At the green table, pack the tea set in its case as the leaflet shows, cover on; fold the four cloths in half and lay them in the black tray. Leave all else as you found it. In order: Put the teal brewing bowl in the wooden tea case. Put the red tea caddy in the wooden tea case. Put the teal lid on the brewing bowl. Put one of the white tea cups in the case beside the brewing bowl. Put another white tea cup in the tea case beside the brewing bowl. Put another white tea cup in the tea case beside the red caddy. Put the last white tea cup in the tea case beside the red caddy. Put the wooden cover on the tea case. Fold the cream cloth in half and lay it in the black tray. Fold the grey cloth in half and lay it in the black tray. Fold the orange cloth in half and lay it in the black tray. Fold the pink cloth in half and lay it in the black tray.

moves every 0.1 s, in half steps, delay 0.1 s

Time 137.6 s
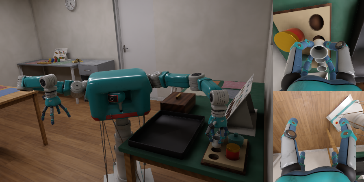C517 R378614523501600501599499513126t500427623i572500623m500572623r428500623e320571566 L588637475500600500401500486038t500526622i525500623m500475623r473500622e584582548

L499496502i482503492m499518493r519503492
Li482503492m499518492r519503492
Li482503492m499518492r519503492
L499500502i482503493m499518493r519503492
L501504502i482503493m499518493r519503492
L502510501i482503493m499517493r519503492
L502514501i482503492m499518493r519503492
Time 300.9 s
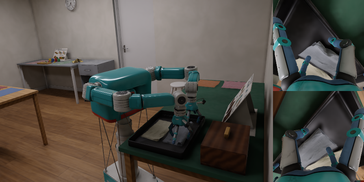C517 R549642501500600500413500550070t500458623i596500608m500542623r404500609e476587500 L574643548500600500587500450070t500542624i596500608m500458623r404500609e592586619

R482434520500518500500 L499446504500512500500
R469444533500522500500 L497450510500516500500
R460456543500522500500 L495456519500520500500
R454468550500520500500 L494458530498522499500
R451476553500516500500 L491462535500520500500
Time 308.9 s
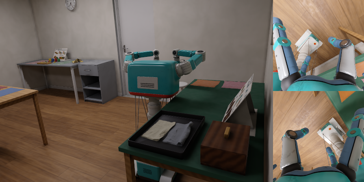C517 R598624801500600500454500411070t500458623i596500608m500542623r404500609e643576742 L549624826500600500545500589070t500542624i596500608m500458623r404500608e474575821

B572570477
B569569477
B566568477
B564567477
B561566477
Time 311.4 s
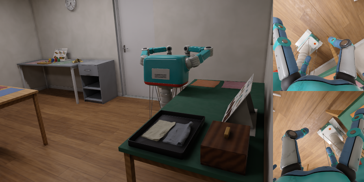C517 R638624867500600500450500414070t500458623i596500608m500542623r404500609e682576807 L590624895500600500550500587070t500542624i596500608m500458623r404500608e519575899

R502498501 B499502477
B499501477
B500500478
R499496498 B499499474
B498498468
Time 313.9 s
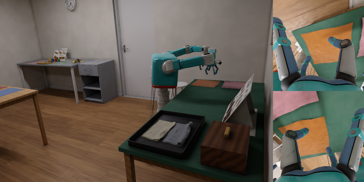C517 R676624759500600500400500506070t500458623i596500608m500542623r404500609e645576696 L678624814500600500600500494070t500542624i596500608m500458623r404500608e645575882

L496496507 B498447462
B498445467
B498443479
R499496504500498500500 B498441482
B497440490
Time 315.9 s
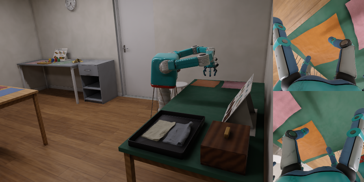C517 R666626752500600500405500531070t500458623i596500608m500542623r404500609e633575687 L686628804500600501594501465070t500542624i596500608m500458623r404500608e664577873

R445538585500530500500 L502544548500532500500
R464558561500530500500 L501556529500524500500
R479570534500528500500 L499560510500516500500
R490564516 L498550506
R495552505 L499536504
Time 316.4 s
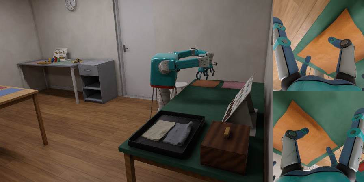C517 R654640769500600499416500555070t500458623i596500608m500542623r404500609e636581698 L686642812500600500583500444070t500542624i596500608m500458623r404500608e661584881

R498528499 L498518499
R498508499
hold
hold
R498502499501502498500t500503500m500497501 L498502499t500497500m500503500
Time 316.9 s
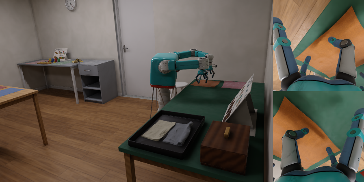C517 R654646769500600500417500555070t500458623i596500608m500542623r404500609e636585699 L686646813500600500583500445070t500542624i596500608m500458623r404500608e661587881

R498508499t500507499i499500501m500490499r501500500 L498508499500502500500t500493499i499500501m500509499r501500501
R496514501500504500500t500502500i499500500m500497500r500500499 L499516502500504500500t500498500i499500500m500503500r500500499
R494518500t500508498i498500501m500488498r501500501 L500518500
R494520500500504500500t500498500i501500499m500503500r499500499 L500520500501502498500i501500499m500498500r499500499
R496520499 L498520499501504498500r497500497
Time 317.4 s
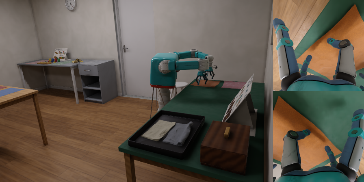C517 R653651769500600500418500558054t500465622i595500609m500533622r404500608e636588699 L686651812500600500582500443063t500539623i593500611m500462623r406500611e662589881

R498520499t500496501i501500499m500506501 L498520501r497500497
R500520500 L498520501
R498516499r498500498 L498516499r498500498
R498510499r498500498 L500510500
Rr498500498 Lr498500498
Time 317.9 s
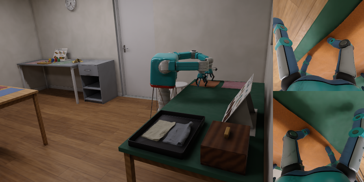C517 R653655769500600500419500558063t500461623i596500608m500538622r408500612e636590699 L686655813501600500581500441064t500539623i595500609m500461623r406500610e662591881

R500506500r496500496
hold
Ri500500501m500502502 Lr498500498
Rt500504500i501500500m500497501 Lt500496500i501500499m500504501r497500497
Rt500505500m500496501 Lt500495500
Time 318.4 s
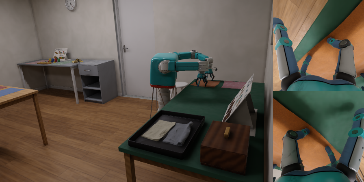C517 R653655769500600500419500558063t500461623i597500608m500537622r408500612e636591699 L686655812501600500581500441064t500538623i595500609m500461623r407500611e662591881

Lr497500497
Rt500505500 Lt500494500m500505500
Rt500506500m500496501 Lt500494500
hold
Rt500508498i499500501m500491499r496500497 Lt500491497i501500499m500511498r497500497
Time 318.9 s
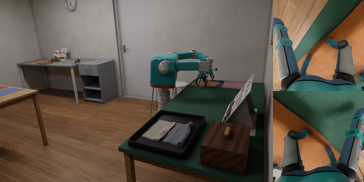C517 R653655769500600500418500558059t500464624i597500608m500537623r408500612e636591699 L686655812501600500581500441060t500534624i595500610m500461623r407500612e662591881

Rt500521492i497500503m500471490r498500499 Lt500478491i499500501m500531489r499500499
Rt500532484i495500505m500456476r502500501 Lt500468483i496500503m500546476r502500501
Rt500530483i493500505m500456472r506500504 Lt500472483i494500505m500543473r504500503
Rt500520489i494500505m500473482r506500504 Lt500482490i494500504m500526484r504500503
Rt500513495i495500504m500484493r503500502 Lt500516512i505500496m500482515r492500493
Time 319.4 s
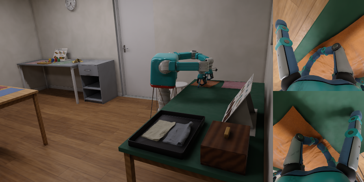C517 R653656769500600500419500558000t500491613i590500614m500504610r414500617e636591699 L686656813500600500581500442000t500505612i590500614m500497609r414500616e662592881

Rt500514494i494500504m500483492r501500501 Lt500512511m500485514r490500492
R500498500500502500500t500519489i495500503m500479487 Lt500504508m500487511
Rt500522486i497500502m500477483 Lt500495504m500497504
Rt500524484i496500502m500475481 Lt500491502m500500502
R500498500t500525483i495500503m500474479 L500498500500500500500t500492501m500502501
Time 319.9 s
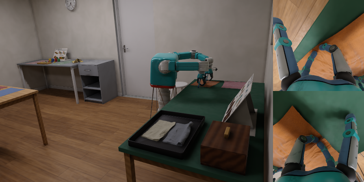C517 R653656769500600500419500559000t500491619i584500618m500503614r415500618e636591699 L687655812501600500581499442012t500510623i596500609m500485622r404500609e661592881

Rt500526481i496500502m500472477 L498500501t500497500m500504501
Rt500527479i497500502m500471474 Lm500504500
Rt500528478m500470473 Lm500505500
Rt500528477i498500501m500470471 Lm500506499
Ri499500500 Lt500502500m500501500
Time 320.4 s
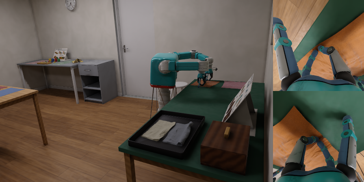C517 R653655769500600500419500559000t500492622i579500621m500504618r415500618e636591699 L687655812501600500581499442004t500507624i596500609m500489623r404500609e661591881

R496502501t500528476 L498498501t500513499m500491500
R496498501i499500500m500469469 L498494499500502500500t500524498m500479499
R498492501i498500501 L499488498499504502500t500533497m500467498
R498486501i497500501 L499482498501504502500t500527498m500472499
R499482502 L501484498502504501500t500513500m500483500
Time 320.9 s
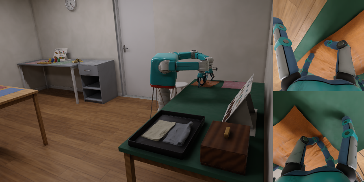C517 R653654769500600500419500559000t500492621i577500621m500504618r415500618e637590699 L687654812500600500580500440053t500535622i596500609m500469622r404500609e662591881

R499484502 L501488498t500503502m500494501
R500490500 L498492499
L498494499
hold
hold
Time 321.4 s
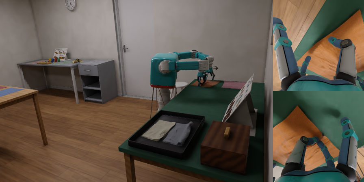C517 R653652769500600500419500559000t500492621i575500622m500504618r415500618e637589699 L687652812500600500579500439071t500542623i596500609m500458623r404500609e662590880

hold
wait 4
R498496499t500527478i501500500m500470471 L498498501500502500500
R496494499t500515488i508500496m500482485r496500497
R494490500t500495498i512500494m500505500
R493488502500502500500t500484502i517500489m500520505r491500493 L498498499500502500500
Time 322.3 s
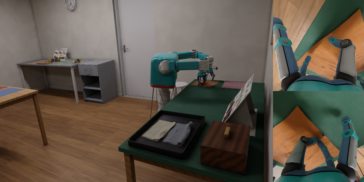C517 R653651769500600500419500559000t500491621i579500620m500504618r414500617e636588699 L687652812500600500579500438070t500542623i596500609m500458623r404500609e662590880

R491490504t500482502i515500489m500524506r491500493
R489494503500502500500t500487503i509500493m500519505 L498500499500502500500
R488498505500504500500t500495501i505500496m500508502r495500495 L498500501500502500500
R488502505 L496498501500502500500
R491502504i501500499 L498498501500502500500
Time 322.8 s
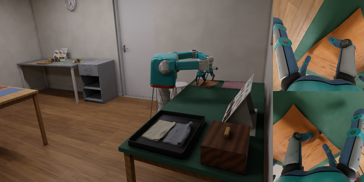C517 R651650770500600500421500561038t500474624i596500609m500526623r406500610e637588699 L686652812500600501578500437070t500542623i596500609m500458623r404500609e662590880

R493502502t500501500r497500497 L498498499
R496506501 L498502499
R498512499r497500497 L498506499
R498518499 L498512499
R498520501 L498514501
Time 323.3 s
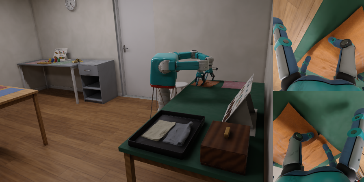C517 R650653771500600500421500561038t500475624i596500608m500526624r407500611e637589700 L686654812500600501577501436070t500542623i596500609m500458623r404500609e662591880

R498518501 L499512502
R500512500 L500508500
R500514500r495500495
hold
Rr497500497
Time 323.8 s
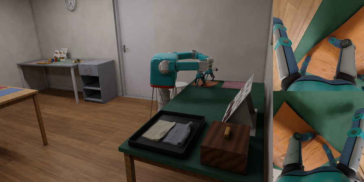C517 R650655771500600500421500561037t500474623i596500608m500525623r407500612e637591700 L686655812500600500577500436071t500541623i596500609m500458623r404500609e662592880

Rt500501500m500500501r497500497
Rm500497501 Lt500496500m500504500
Rm500496501 Lt500495500m500505500
Rt500502499m500499500
Rt500506498i498500502m500494498r498500498 Lt500498500m500500501
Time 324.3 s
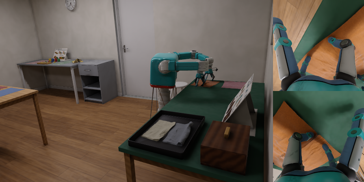C517 R649655771500600500421500561037t500474623i596500608m500524623r408500612e637591700 L686655812500600500577500436070t500541623i596500609m500457623r404500609e662592880

Rt500510497i495500504m500489496r501500501 Lt500496500m500506500
Ri495500504r503500503 Lt500492499i498500502m500512499r503500502
Ri495500504r504500503 Lt500491498i494500505m500514498r506500505
Ri495500504r504500503 Lt500491498i493500505
Rt500507499i495500504m500498500r504500503 Lt500491498i494500505m500513498r505500504
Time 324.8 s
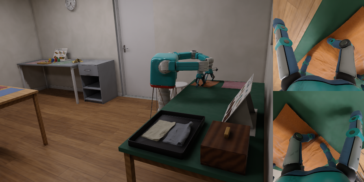C517 R650655770501600499421501561022t500479621i590500613m500514619r412500615e637591700 L686655812500600500577500436060t500536622i591500613m500463622r408500612e662592880

Rt500496502i506500495m500505504r492500493 Lt500492499i495500504m500511499r505500504
Rm500503504 Lt500492499i494500504m500510499r506500504
Rm500501503 Lt500493499i496500503m500509499r506500504
Rm500500502 Lt500493499i497500502m500509499r505500503
R498510501m500499502 Lt500493499i497500502r505500503
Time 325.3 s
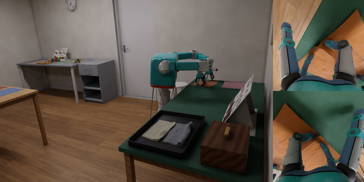C517 R650655770501600499421501561024t500476622i595500609m500513621r408500612e637591700 L686656812500600500577500436045t500530621i585500617m500472621r416500618e662592880

Rm500499502 Lt500493499i499500501m500507498r504500502
R500498500500500500500m500498502 L500498500500500500500t500493499m500506499r504500502
Rm500498501 Lt500493499m500506499r503500502
Rm500496500 Lt500494499r503500502
Rt500502499m500498499 Lt500495499i501500499m500504499
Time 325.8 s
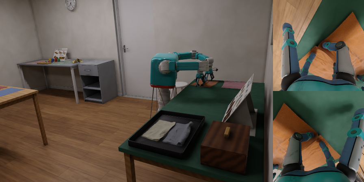C517 R650655771501600500421501561023t500475623i596500609m500511623r408500612e637590700 L687656811500600500577500436028t500521620i583500619m500480620r421500621e662592880

Rt500506498i498500502m500493497r497500498 Lt500496500m500504500r500500499
Rt500510497i495500504m500489494r501500500 Lt500497500r499500499
Rr504500503 Lt500497500m500504500r500500499
Ri495500504m500493496r505500504 Lt500501503i515500489m500498503r482500488
Rt500503499i495500504r505500504 Lt500501503m500498503r482500488
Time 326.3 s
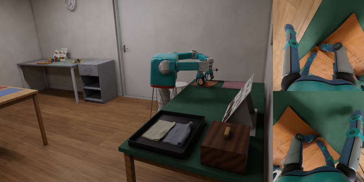C517 R650655770501600500421501561005t500483621i592500612m500502618r409500613e637590700 L687656811500600500577500436019t500517620i581500620m500485620r421500620e662592880

Ri495500504m500497499r506500504 Lt500500502m500499503
Ri494500504 Lt500498502m500501502
Rt500502499i494500504r505500503 Lt500497501m500503501
R500502500t500511495m500486491 L498502501t500496501m500504501
R502506499t500521487i497500502m500475477 L498506501t500494500m500505500
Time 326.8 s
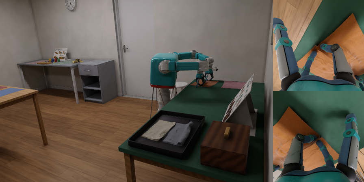C517 R650655770501600500421501561002t500485620i584500618m500500618r417500618e637591700 L687655811500600500577500436017t500515624i595500609m500484624r404500609e662592880

R503508497t500525482i497500501m500471469r502500501 Lt500494499m500506499
R502508499i498500501m500471468r503500501 Lt500493499m500501499
Ri497500501r503500501 Lt500493499
Rt500524482i496500502r504500502
Rr504500502 Lt500494497m500510496
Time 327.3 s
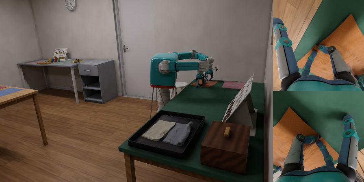C517 R650655770501600500421501561000t500486620i580500620m500500618r421500620e637591700 L687655811501600500577499436011t500508624i595500609m500485623r404500609e662592880

Ri496500502 Lt500484489i498500501m500526485r502500502
Lt500475479i496500503m500536470r505500504
Lt500472474i494500505m500536464r507500505
Li495500504m500533468r506500504
Lt500473476i497500502m500531470r505500504
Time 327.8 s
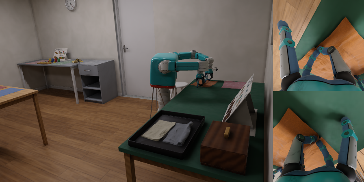C517 R650655770501600500421501561000t500486620i576500622m500500618r424500622e637591700 L687655811501600500577499436000t500505621i589500615m500495618r410500613e662592880

Li497500502m500532469r506500504
hold
Li497500502r506500504
Li497500502r506500503
Lr505500503
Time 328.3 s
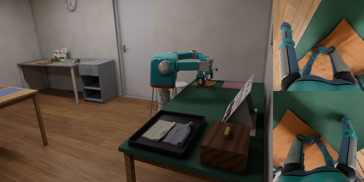C517 R650655770501600500421501561000t500486620i576500622m500500618r424500622e637591700 L687655811501600500577499436000t500504621i584500618m500494619r418500619e662592880

hold
Lr503500501
Lr502500501
hold
Lr502500501
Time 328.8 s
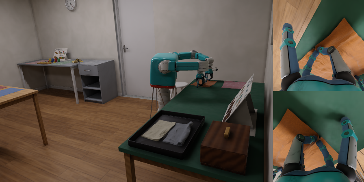C517 R650655770501600500421501561000t500486620i576500622m500500618r424500622e637591700 L687655811501600500577499436000t500504621i583500619m500494619r422500621e662592880

hold
Lt500474477m500533468
hold
hold
hold
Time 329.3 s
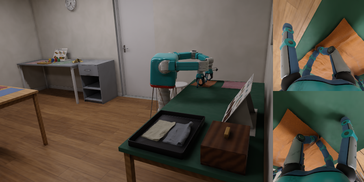C517 R650655770501600500421501561000t500486620i576500622m500500618r424500622e637591700 L687655811501600500577500436000t500504621i583500619m500494619r424500622e662592880

hold
Lm500533467
hold
hold
hold
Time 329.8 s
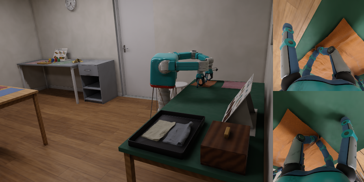C517 R650655770501600500421501561000t500486620i576500622m500500618r424500622e637591700 L687655811501600500577500436000t500504621i583500619m500494620r424500622e662592880

hold
hold
hold
hold
hold
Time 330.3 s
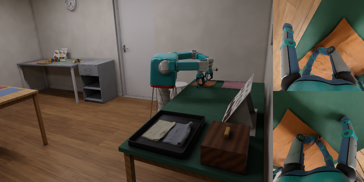C517 R650655770501600500421501561000t500486620i576500622m500500618r424500622e637591700 L686655811500600500577500436000t500503620i583500619m500494620r424500622e662592880

Lt500477479
Lt500478480m500534465
R502504499 L499502502
R502492499 L499490502
R502478499 L499476502
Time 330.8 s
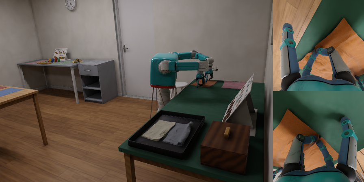C517 R651655770501600500421501561000t500486620i576500622m500500618r424500622e637590700 L687655811500600500577500436000t500501619i583500619m500493621r424500622e662592880

R500456500 L499460502
R498440499 L498448501
R498436499499500502500 L498442499
R499438498501498502500 L498444499
R501440496500496500500 L498446499500496500500
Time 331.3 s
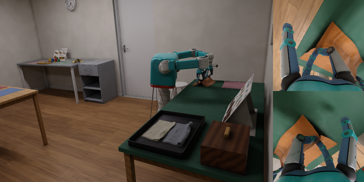C517 R651641770500600500420500561000t500486620i576500622m500499618r424500622e636582699 L687642811500600500577500436000t500501619i583500619m500493621r424500622e662585880

R503438490500496500500 L497444497500492500500
R506438485500496500500 L497444495500492500500
R507442481500494500500 L496446493500492500500
R510444478500490500500 L496446493500492500500
R510446476500486500500 L494446492500490500500
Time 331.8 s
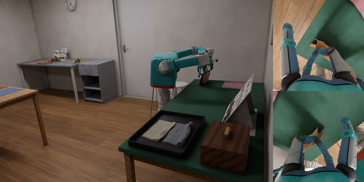C517 R653626766500600500417500557000t500486620i576500622m500499618r424500622e635575696 L686629810500600500581500442000t500501619i583500619m500493621r424500622e662580879

R514446471500484500500 L495446488500486500500
R514450469499482502500 L494448484502482501500
R520454464498482499500 L490448481502478501500
R520456462498482499500 L489450479500478500500m500535464
R521458460500482500500 L490452477500480500500
